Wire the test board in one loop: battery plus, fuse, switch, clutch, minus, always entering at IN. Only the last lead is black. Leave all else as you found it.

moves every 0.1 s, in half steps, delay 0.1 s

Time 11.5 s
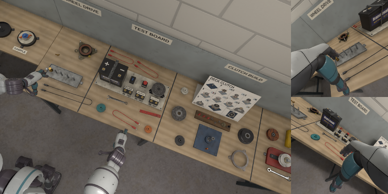C571 R506858284500600501533499594119t521486652i530630654m506630655e450750172 L367856379500600501467501405119t522514652i530370654m506370654e248835362

hold
R500496500e496490506 L500496500e504508500
R500486500e487470516 L500486500e512518502
R500472500e483452522 L500472500e515518500
R499460498e483442522 L497460499e519510499
R499450498e480438521 L499450498e521500498
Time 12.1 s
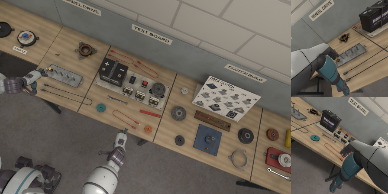C571 R506852284500600501533499594119t521486652i530630654m506630655e447741175 L367850379500600501467501405119t522514652i530370654m506370654e251838362

R499446498502500499500e480440519 L500446500502500499500e521492498
R500452500e484446515 L502452499e516486498
R500458500e490452513 L500458500e514482497
R500464500e496456510 L500464500e511482495
R502462499e497456508 L500462500e511480495
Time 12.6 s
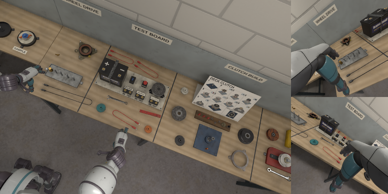C571 R506839284501600501533498594119t521486652i530630654m506630655e443727179 L367837379501600501468501405119t522514652i530370654m506370654e255834361

R502460499e498456505 L500458500e511478495
R500454500e496456502 L500454500e513476495
R500456500e498458501 L500456500e513476495
R500458500e500460500 L500460500e510476494
R500462500e502460499 L500462500e510476494
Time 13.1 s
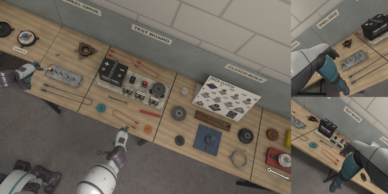C571 R506827283501600501533498594119t521486652i530630654m506630655e442715180 L367825378501600501468501405119t522514652i530370654m506370654e258828359

R501460502e501458502 L501460502e512478493
R501460502e502458504 L500462500e514482492
R500464500e503458503 L500466500e515486490
R500474500498500501500e509460505 L501476502e513490488
Re507474508 Le515506490
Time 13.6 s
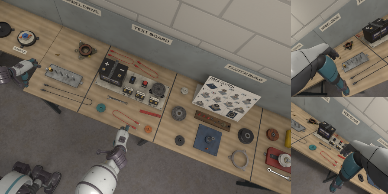C571 R506817284500600501533499594119t521486652i530630654m506630655e443704180 L367816379501600501468501405119t522514652i530370654m506370654e261823357

L501504502499500503500
hold
L500496500500500500500
R497496499
hold
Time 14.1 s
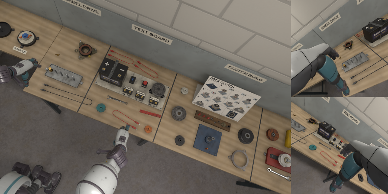C571 R506818284500600501533499594119t521486652i530630654m506630655e443703181 L367816379500600500467500405119t522514652i530370654m506370654e262825356

Lm500501500
Li498500500m500515501
Li495500500m500552485
Li493500499m502570456
Li494500499m503557445
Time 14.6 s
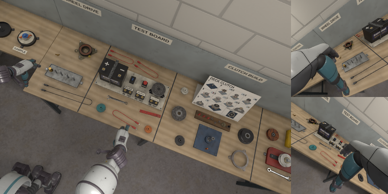C571 R506818284500600501533499594119t521486652i530630654m506630655e443703181 L367816379500600501467500405098t522514652i525371653m506420640e262825356

Lm503526457
hold
Lm500502492
Lm500500495
Rm500499500
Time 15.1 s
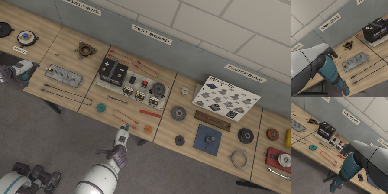C571 R506818284500600501533499594119t521486652i530630654m506630655e443703181 L367816379500600501467501405085t522514652i522371653m509446595e262825356

Ri498500500m500485501
R500500500i495500500m500447484 Lm500500499
Ri493500499m502429455
Ri494500499m503444445
Rm502475458
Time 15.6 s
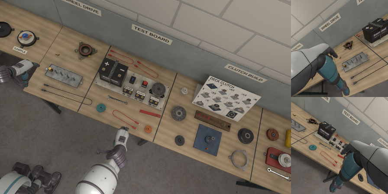C571 R506818284500600501533499594088t521486652i523629653m507560616e443703181 L367816379500600501467501405085t522514652i522371653m509446593e262825356

Rm501494482
Rm500498492
Rm500500494
hold
hold
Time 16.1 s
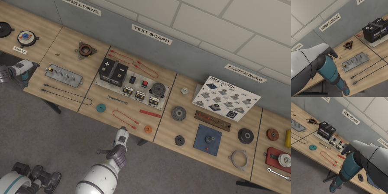C571 R506818284500600501533499594086t521486652i522629653m508555593e443703181 L367816379500600501467501405085t522514652i522371653m509446593e262825356

R502498499502498499500
R502496499
R502494499503496497500
R503494501505496496500e500502489
R504494500507496495500
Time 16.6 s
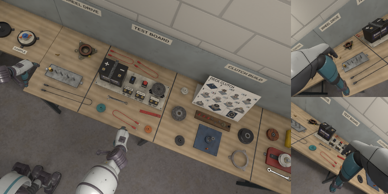C571 R507817284502600503531496595086t521486652i522629653m508555593e444704179 L367816379500600501467501405085t522514652i522371653m509446593e262825356

R504492498508494493500e501506480
R506490498508492493500e500508478
R506488498508492493500e503510475
R508488499509492490500e505512470
R510488498510492487500e504514466
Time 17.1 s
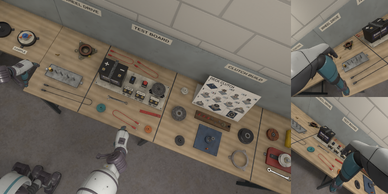C571 R509814284509599511524487596086t521486652i522629653m508555593e444706172 L367816379500600501467501405085t522514652i522371653m509446593e262825356

R509486496512492487500e503516464
R509486496512492487500e505518464
R511484495511492485500e506520461
R511486495510492483500e506522461
R513486495510492481500e506524461
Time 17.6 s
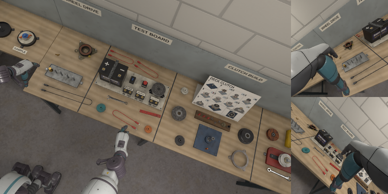C571 R512810283522595522513475596086t521486652i522629653m508555593e445711162 L367816379500600501467501405085t522514652i522371653m509446593e262825356

R515486494510492481500e507526458
R514486492510492481500e509530458
R516486491509494479500e508532456
R516488491508494477500e509534458
R515490490508494477500e509536458
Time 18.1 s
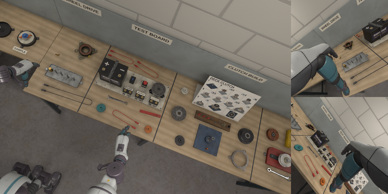C571 R517806281538587531501466594086t521486652i522629653m508555593e447719151 L367816379500600501467500405085t522514652i522371653m509446593e262825356

R515490490505496476500
R515494490504496477500
R513494488501496476500
R513498488499498477500
R511498489499498477500e511544463
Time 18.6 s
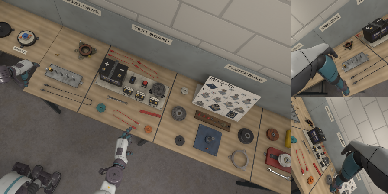C571 R522803278555576535490464593086t521486652i522629653m508555593e450729140 L367816379500600501467501405085t522514652i522371653m509446593e262825356

R509500490497496477500e513552462
R507504486495496478500e512552465
R509508485494498481500e513550469
R510508487492498481500e512550471 Le504504498
R508512488491496484500e514550475
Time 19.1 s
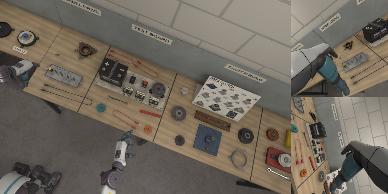C571 R525804275567566534482471594086t521486652i522629653m508555593e453743131 L367816379500600501467501405085t522514652i522371653m509446593e262825356

R508514488490496487500e513548478
R510516487490498487500e511548480
R509522485489498489500e513548484
R507522486489496494500e513548484
R504522488488494496500e512544487
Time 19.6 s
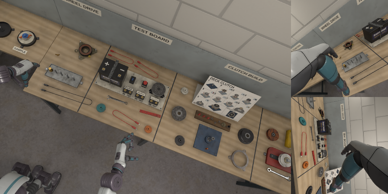C571 R527809271573562530476482595086t521486652i522629653m508555593e456757126 L367816379500600501467501405085t522514652i522371653m509446593e263825356

R503526490486492497500e513546490
R500526494488490498500e514546492
R497526497489488500500e514546492
R491524499489486500500e513544495
R486522503492482501500e513540499
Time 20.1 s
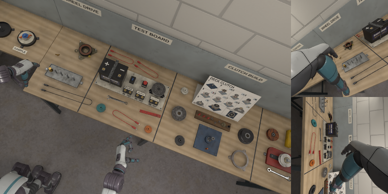C571 R526816270571564531466492594086t521486652i522629653m508555593e460769123 L367816379500600501467501405085t522514652i522371653m509446593e263826356

R485520506492482501500e513538499
R482516509494480500500
R479514511496478500500
R477510513498478501500
R476508516498478501500
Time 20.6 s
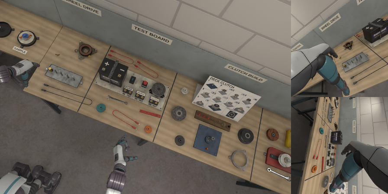C571 R521820273564565541449496586086t521486652i522629653m508555593e463779123 L367816379500600501467501405085t522514652i522371653m509446593e263826356

R476508516500478500500e511524506
R476504516502478499500
R476500514502480499500
R476496516502480499500e511522506
R478496515504482498500e509516507
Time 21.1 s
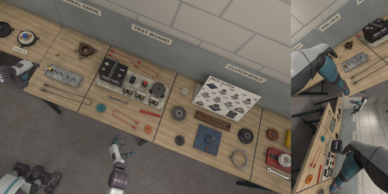C571 R514821277555564553433496574086t521486652i522629653m508555593e466786125 L367816379500600501467501405085t522514652i522371653m509446593e263825356

R480496515504482498500e509520505
R479496513504484498500e507516506
R481494512506486498500e507516506
R483494511506486500500e506514504
R487494510504488500500
